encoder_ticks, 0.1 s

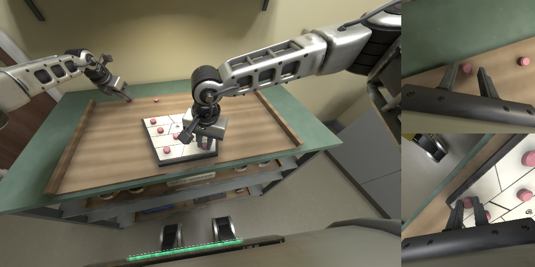R joints 100 24 -107 114 -87 74 -66, 354 -51 859, 1 0 -100, 43 90 0, 20. L joints 85 30 -95 44 -82 58 -13, 673 267 845, 37 -17 -91, -42 -91 0, 40. Torso joints 347. Base. Head -7 51. Camera 114 -10 1215, 63 -8 -78, -12 -99 0
3186,2326,826,3350,1056,2893,1295,20,3016,2392,963,2554,1114,2706,1903,40,347,0,0,2048,1968,2629

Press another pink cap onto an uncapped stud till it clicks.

3177,2324,820,3346,1049,2887,1293,13,3006,2384,965,2539,1116,2700,1895,40,347,0,0,2048,1969,2627
